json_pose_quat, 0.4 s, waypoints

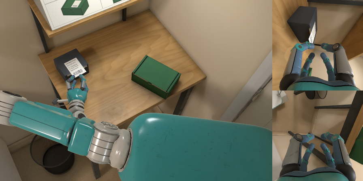R 306 -56 782, 35 65 -67, 85 9 52, 28, tips 0 -21 123, 21 0 123, 0 21 123, -21 0 123. L 392 463 969, 97 20 -15, -6 77 63, 28, tips 0 21 123, 21 0 123, 0 -21 123, -20 0 123. Base. Camera -240 206 2031, 50 0 -87, 11 -99 6
{"right": {"position": [0.306, -0.056, 0.782], "rotation": [0.060, -0.545, -0.735, -0.399], "gripper": 0.028, "thumb": [0.000, -0.021, 0.123], "index": [0.021, 0.000, 0.123], "middle": [0.000, 0.021, 0.123], "ring": [-0.021, 0.000, 0.123]}, "left": {"position": [0.392, 0.463, 0.969], "rotation": [0.587, 0.186, 0.736, 0.281], "gripper": 0.028, "thumb": [0.000, 0.021, 0.123], "index": [0.021, 0.000, 0.123], "middle": [0.000, -0.021, 0.123], "ring": [-0.020, 0.000, 0.123]}, "base": [0.000, 0.000, 0.000]}

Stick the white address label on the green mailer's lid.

{"right": {"position": [0.307, -0.056, 0.782], "rotation": [0.061, -0.545, -0.734, -0.402]}, "left": {"position": [0.418, 0.467, 0.941], "rotation": [0.585, 0.184, 0.738, 0.282], "gripper": 0.029}, "base": [0.000, 0.000, -0.001]}
